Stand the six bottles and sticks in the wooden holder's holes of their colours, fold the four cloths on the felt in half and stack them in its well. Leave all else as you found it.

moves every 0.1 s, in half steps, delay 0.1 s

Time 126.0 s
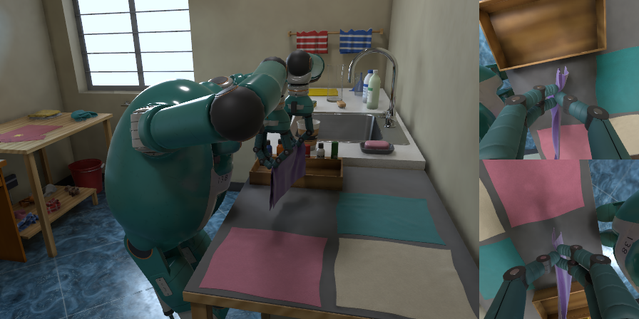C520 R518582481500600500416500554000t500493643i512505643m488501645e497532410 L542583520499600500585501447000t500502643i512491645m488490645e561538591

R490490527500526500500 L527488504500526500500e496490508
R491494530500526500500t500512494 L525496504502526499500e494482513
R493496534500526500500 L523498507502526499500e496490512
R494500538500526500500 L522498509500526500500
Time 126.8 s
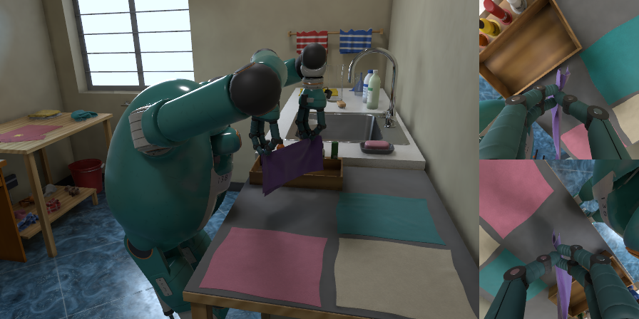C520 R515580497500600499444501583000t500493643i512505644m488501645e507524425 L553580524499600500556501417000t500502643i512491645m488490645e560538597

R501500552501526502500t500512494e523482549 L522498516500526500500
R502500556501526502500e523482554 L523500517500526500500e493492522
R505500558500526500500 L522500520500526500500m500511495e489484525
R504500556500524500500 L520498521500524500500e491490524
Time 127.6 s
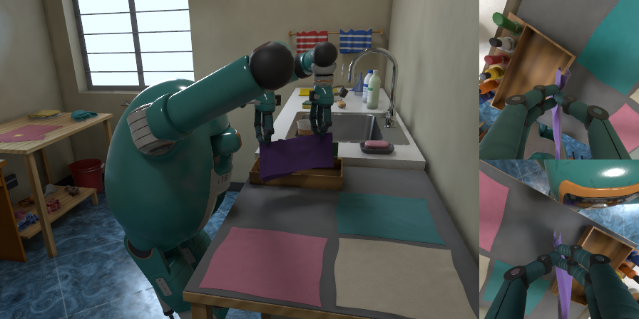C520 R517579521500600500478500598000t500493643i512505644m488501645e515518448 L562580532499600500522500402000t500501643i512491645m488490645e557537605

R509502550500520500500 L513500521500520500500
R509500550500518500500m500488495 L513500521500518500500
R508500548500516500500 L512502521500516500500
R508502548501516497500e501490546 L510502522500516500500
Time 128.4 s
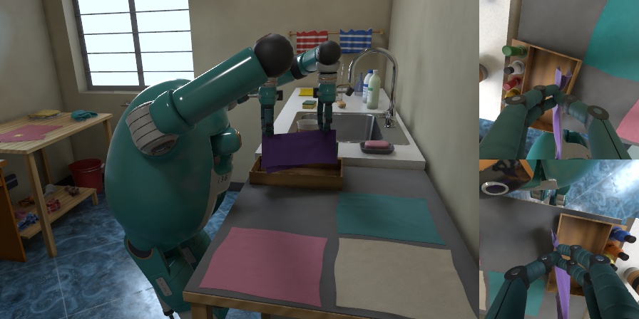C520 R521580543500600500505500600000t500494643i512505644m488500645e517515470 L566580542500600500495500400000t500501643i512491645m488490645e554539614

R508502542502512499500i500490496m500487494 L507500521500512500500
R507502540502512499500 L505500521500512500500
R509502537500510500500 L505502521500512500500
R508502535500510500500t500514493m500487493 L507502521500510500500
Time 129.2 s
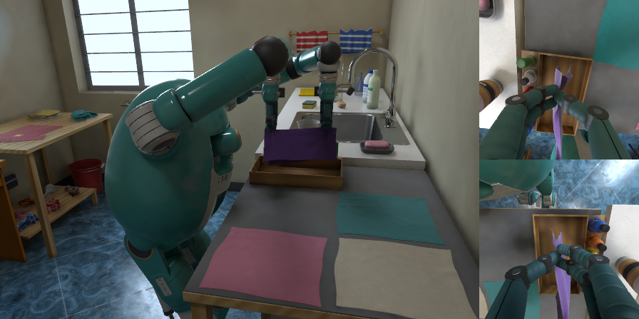C520 R524581559499600500521500598000t500493643i512505645m488500646e516517486 L569581551500600500479500402000t500501643i512491645m488490645e550540621

R507500525501506497500 L503500516500506500500
R505502521499506498500 L503502514500506500500
R504502518500504500500 L503502509500504500500
R501500510 L502502506
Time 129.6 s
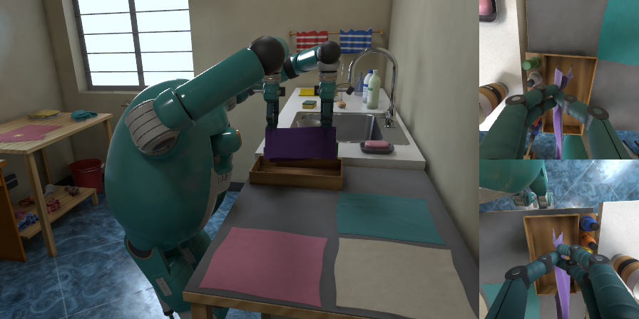C520 R526581564500600500525500597000t500493643i512505645m488500646e515518491 L570581554500600500475500403000t500501643i512491645m488490645e549540624

hold
hold
hold
hold
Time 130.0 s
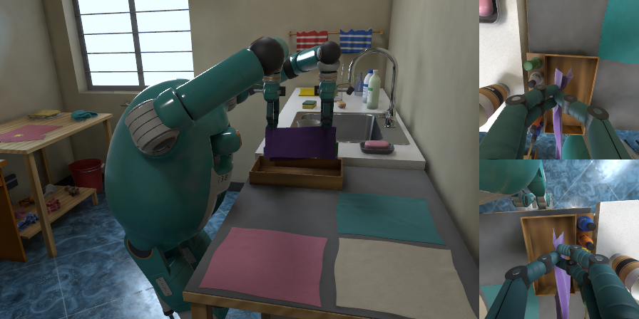C520 R526581565500600500525500597000t500493643i512505645m488500646e515518492 L570581554500600500475500403000t500501643i512491645m488490645e549540624

hold
hold
hold
hold
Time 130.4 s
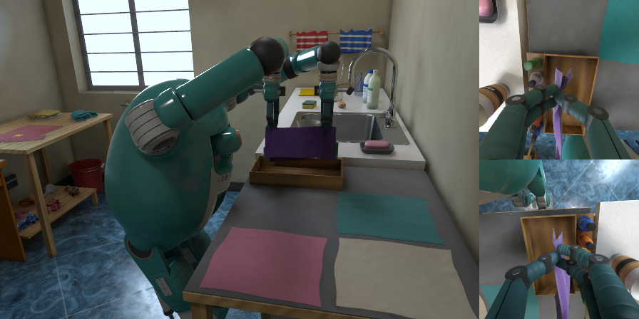C520 R526581565500600500525500597000t500493643i512505645m488500646e515518492 L570581554500600500475500403000t500501643i512491645m488490645e549540624

hold
hold
hold
hold
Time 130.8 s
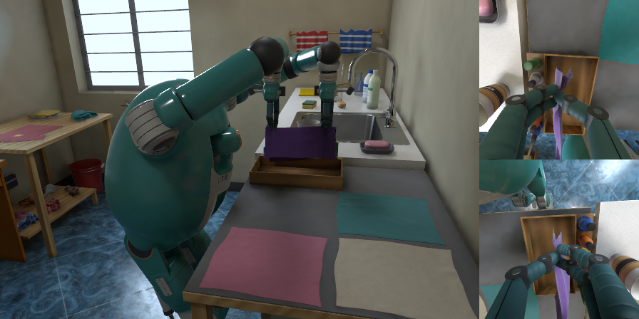C520 R526581565500600500525500597000t500493643i512505645m488500646e515518491 L570581554500600500475500403000t500501643i512491645m488490645e549540624

hold
hold
R500504500 L500504500
R501506502 L501510502
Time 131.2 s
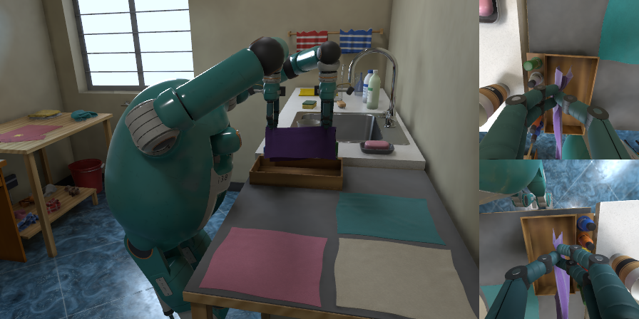C520 R526581565500600500525500597000t500493643i512505645m488500646e515518491 L570581554500600500475500403000t500501643i512491645m488490645e549540624

R501508502 L501516502
R501508504 L501516504
R501510504 L501516504
R501510504 L501516504
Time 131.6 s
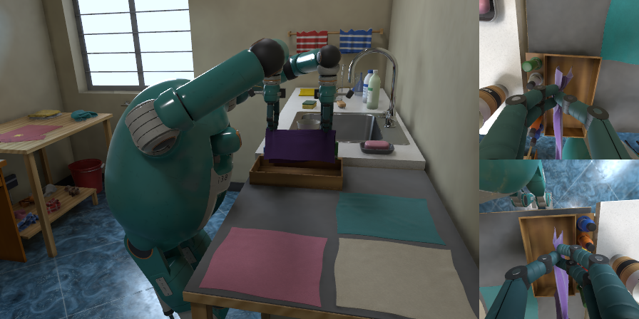C520 R526583566500600500525500597000t500493643i512505645m488500646e515519492 L570585555500600500475500403000t500501643i512491645m488490645e548541625

R501510504 L502518506
R500510506 L502518506
R501510508 L501516508
R503510509 L501514510
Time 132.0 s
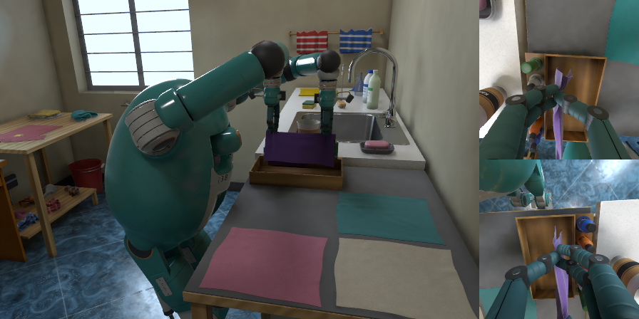C520 R526585567500600500525500597000t500493643i512505645m488500646e516520494 L570589557500600500475500403000t500501643i512491645m488490645e548543627

R505510513 L504512511
R503510516 L505510515
R505508520 L507508521
R506508523 L506508523
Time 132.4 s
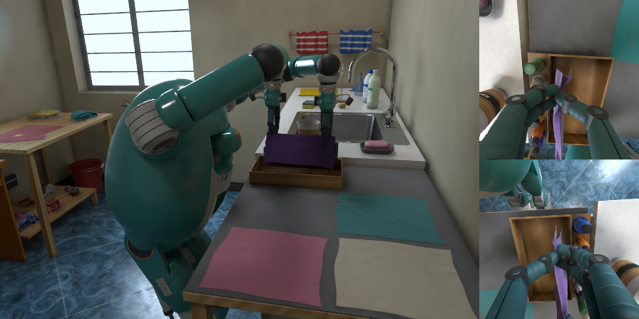C520 R527587570500600500525500597000t500493643i512505645m488500646e515523497 L571591560500600500475500403000t500501643i512491645m488490645e546543629

R507506525 L506508523
R505508521 L505508521500502500500
R503512514 L505510513
R501514504e498500505 L501514502
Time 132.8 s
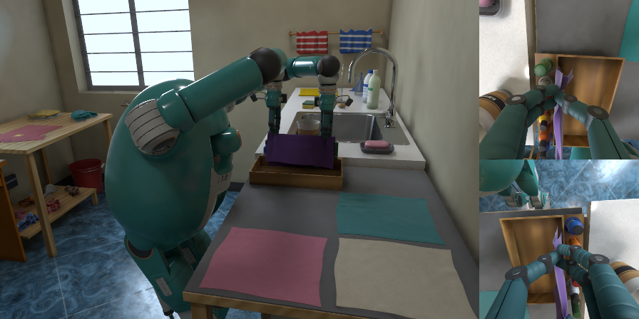C520 R528589575500600500525500597000t500493643i512505645m488500646e514525502 L573593564500600500474500403000t500501643i512491645m488490645e543543633

R498514494 L497516492
R495514487 L496514482
R495512479498500501500 L495510479498500501500
R495506474496500501500 L494506477496500501500e508498491
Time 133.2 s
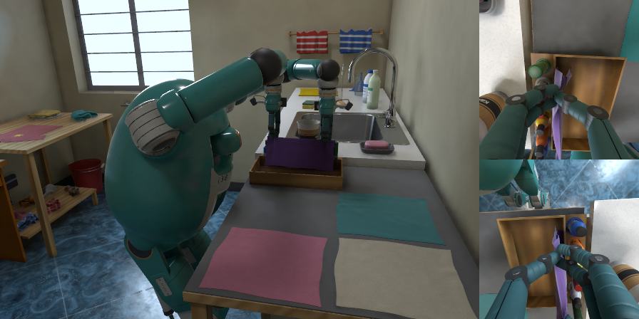C520 R528592572500600500525501597000t500493643i512505645m488500646e515525500 L572596561500600499474499403000t500501643i512491645m488490645e545545631

R493506475494502502500 L494506477494500502500
R492510475492502503500 L495508479492500503500
R494512477492500501500 L495510480492500501500
R495514479490498501500 L495512480490500501500
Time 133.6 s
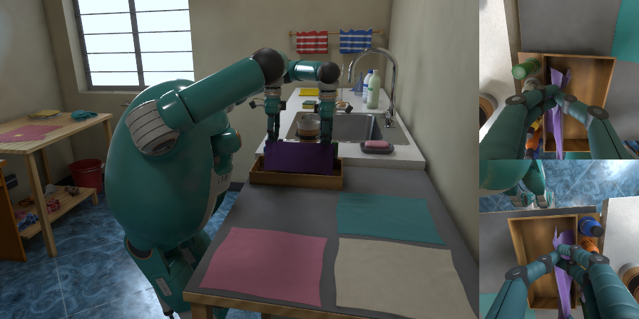C520 R526594567499600495526506596000t500493643i512505645m488500646e516525497 L570598556499600494474494404000t500501643i512491645m488490645e546546630

R495516479491500503500 L496516482489500504500
R494520481489500504500 L494518483489500504500
R494520481489500504500 L496516482490500501500
R494518483491500503500 L495516485490500501500
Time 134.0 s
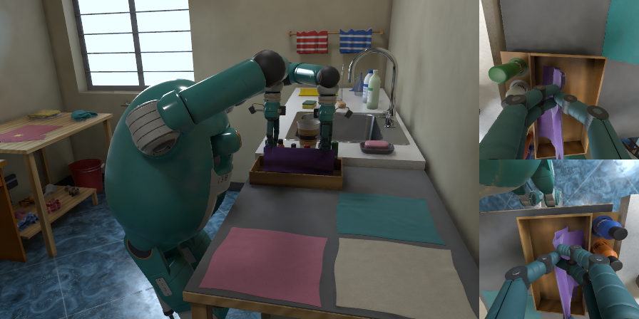C520 R525598562496599487525514596000t500494643i512505645m488500646e517527498 L569601552497599486474486404000t500501643i512491645m488490645e546548630

R498510488494500500500 L497510491
Lt500487493
hold
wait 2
R500492500503500501500 L500494500502500499500
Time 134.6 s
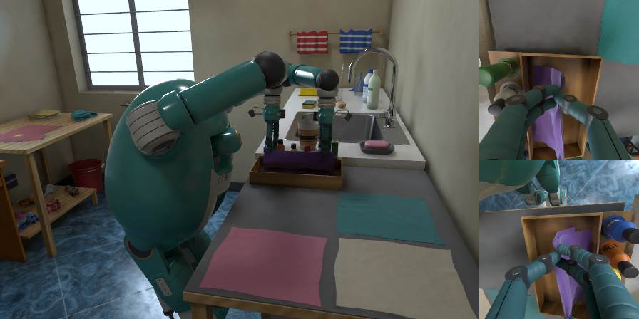C520 R525600560496599484525517595000t500494643i512505645m488500646e517527498 L569602551496599484475483405000t500501643i512491645m488489645e546548630

R499484498504500501500 L499486498504500499500
R499478496506500498500e497478484 L500478494506500500500
R499474496506500498500 L499476492506500500500
R498470494506500498500 L497474492506500498500
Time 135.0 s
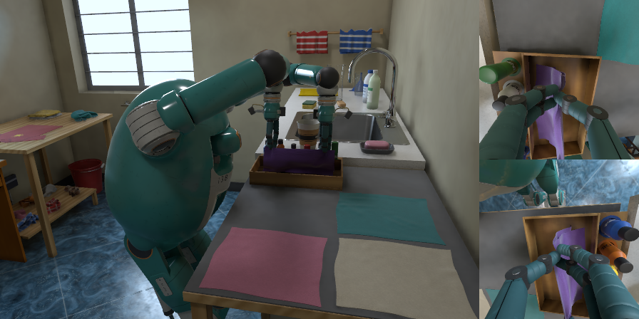C520 R525596560497599487525513596000t500494643i512505645m488500646e516523495 L569599550497599487474486404000t500501643i512491645m488489645e547547628

R497470492508500499500 L497474491508500497500
R496468489508500499500 L497470486508500497500
R497468484508500497500 L496470482508500497500
R496466482508500497500 L495468479508500497500
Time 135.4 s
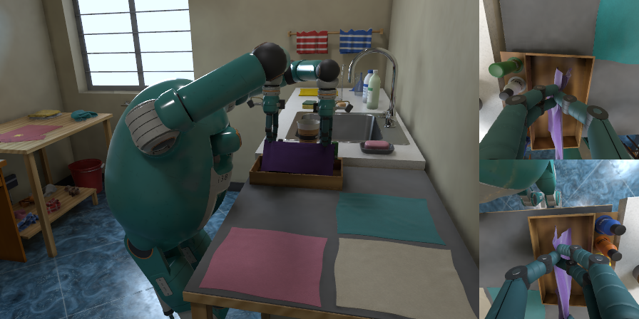C520 R524589558498600493525508596000t500493643i512505645m488500646e517519488 L568593548498600492475492404000t500501643i512491645m488489645e550545623

R494466477508500499500 L495466474508500499500
R493470468506502500500 L494468470508500499500
R494472464506502498500e495474453 L495472466508500497500
R493478462504500499500 L493480462
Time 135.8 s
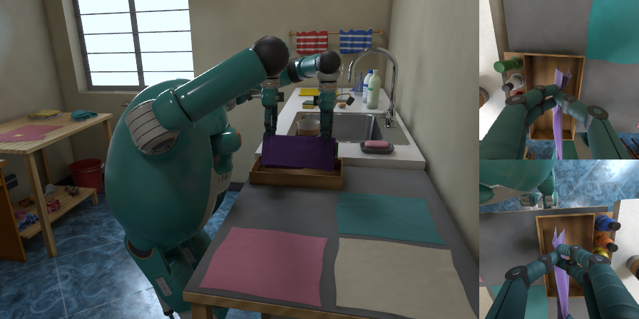C520 R523582552499600498526502597000t500493643i512505645m488500646e516515478 L567586542499600498474498403000t500501643i512491645m488489645e555542614

R493486462 L493486460502500499500
R495492460 L495490460
R496496457501500502500 L496496457
R495498455 L496498457
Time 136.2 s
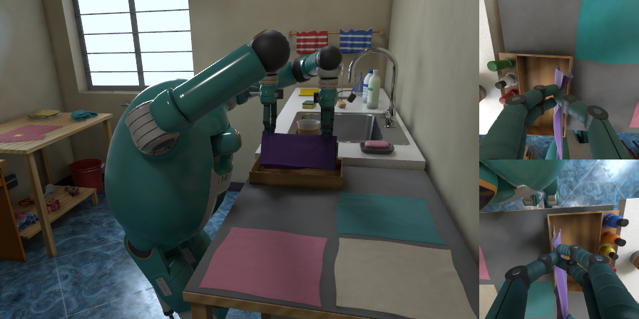C520 R521579544500600500526500597000t500493643i512505645m488500646e516513469 L565583533500600500474500403000t500501643i512491645m488489645e558541604

R496498457500500500500 L496498457
R497498461 L497500461
R497500465 L497500465
R496504470 L498504469e505494471
